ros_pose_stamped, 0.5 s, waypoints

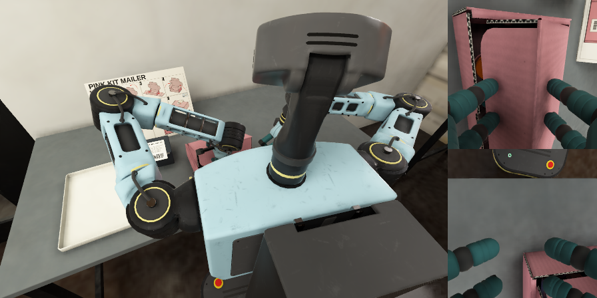R 330 -141 134, -4 17 -98, -19 97 18, 33, tips 19 -25 109, 19 25 110, -19 25 109, -19 -25 109. L 403 64 127, 59 12 -80, 79 15 60, 43, tips 19 30 131, 19 -30 130, -19 -30 131, -19 30 131. Base. Camera -160 160 701, 69 -16 -70, -22 -97 0
right_pose: {position: {x: 0.3302, y: -0.1407, z: 0.1343}, orientation: {x: 0.095, y: -0.992, z: -0.089, w: 0.009}}
right_gripper: {position: 0.0334}
right_thumb: {thumb_x: 0.0186, thumb_y: -0.0250, thumb_z: 0.1092}
right_index: {index_x: 0.0186, index_y: 0.0246, index_z: 0.1095}
right_middle: {middle_x: -0.0186, middle_y: 0.0251, middle_z: 0.1094}
right_ring: {ring_x: -0.0186, ring_y: -0.0250, ring_z: 0.1095}
left_pose: {position: {x: 0.4027, y: 0.0641, z: 0.1268}, orientation: {x: 0.603, y: 0.732, z: 0.245, w: 0.199}}
left_gripper: {position: 0.0433}
left_thumb: {thumb_x: 0.0185, thumb_y: 0.0299, thumb_z: 0.1313}
left_index: {index_x: 0.0186, index_y: -0.0296, index_z: 0.1305}
left_middle: {middle_x: -0.0186, middle_y: -0.0305, middle_z: 0.1308}
left_ring: {ring_x: -0.0186, ring_y: 0.0297, ring_z: 0.1311}
base: {forward: 0.0000, left: 0.0000, turn_left: 0.000}

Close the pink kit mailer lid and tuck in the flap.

right_pose: {position: {x: 0.3303, y: -0.1406, z: 0.1344}, orientation: {x: 0.095, y: -0.992, z: -0.089, w: 0.009}}
right_gripper: {position: 0.0336}
right_thumb: {thumb_x: 0.0186, thumb_y: -0.0255, thumb_z: 0.1092}
right_index: {index_x: 0.0186, index_y: 0.0249, index_z: 0.1090}
right_middle: {middle_x: -0.0186, middle_y: 0.0252, middle_z: 0.1096}
right_ring: {ring_x: -0.0186, ring_y: -0.0251, ring_z: 0.1096}
left_pose: {position: {x: 0.3890, y: 0.0613, z: 0.1085}, orientation: {x: 0.620, y: 0.749, z: 0.180, w: 0.148}}
left_gripper: {position: 0.0263}
left_thumb: {thumb_x: 0.0185, thumb_y: 0.0225, thumb_z: 0.1298}
left_index: {index_x: 0.0186, index_y: -0.0197, index_z: 0.1295}
left_middle: {middle_x: -0.0186, middle_y: -0.0215, middle_z: 0.1298}
left_ring: {ring_x: -0.0186, ring_y: 0.0194, ring_z: 0.1295}
base: {forward: 0.0000, left: -0.0002, turn_left: -0.001}
